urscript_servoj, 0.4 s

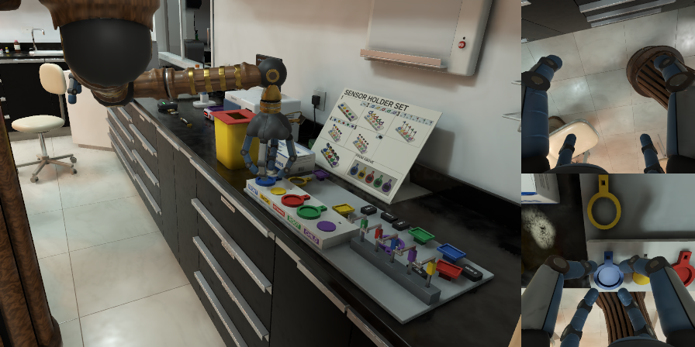R joints -53 72 90 115 107 97 -72, 612 -266 79, 1 0 -100, -98 -19 -1, 58, tips 0 -39 179, 39 0 179, 0 39 179, -39 0 179. L joints 66 106 -85 131 -75 83 -25, 507 267 264, 0 0 -100, 0 -100 0, 195, tips 0 110 179, 110 0 179, 0 -110 179, -110 0 179. Torso joints 363. Base. Camera -336 -696 506, 83 40 -39, 45 -89 4
servoj([-0.9207, 1.2585, 1.5759, 2.0014, 1.8684, 1.6877, -1.2514]) # right
rq_move(179) # right
set_thumb([0.000, -0.039, 0.179]) # right
set_index([0.039, 0.000, 0.179]) # right
set_middle([0.000, 0.039, 0.179]) # right
set_ring([-0.039, 0.000, 0.179]) # right
servoj([1.1593, 1.8445, -1.4837, 2.2895, -1.3104, 1.4566, -0.4435]) # left
rq_move(0) # left
set_thumb([0.000, 0.110, 0.179]) # left
set_index([0.110, 0.000, 0.179]) # left
set_middle([0.000, -0.110, 0.179]) # left
set_ring([-0.110, 0.000, 0.179]) # left
set_torso([0.363])
set_base([0.000, 0.000, 0.0000])

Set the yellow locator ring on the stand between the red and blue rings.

servoj([-0.7754, 1.2687, 1.5283, 1.8181, 1.8612, 1.6765, -1.2166]) # right
rq_move(180) # right
set_thumb([0.000, -0.038, 0.179]) # right
set_index([0.039, 0.000, 0.180]) # right
set_middle([0.000, 0.039, 0.180]) # right
servoj([1.1594, 1.8441, -1.4844, 2.2899, -1.3112, 1.4562, -0.4432]) # left
set_base([0.000, 0.000, 0.0004])
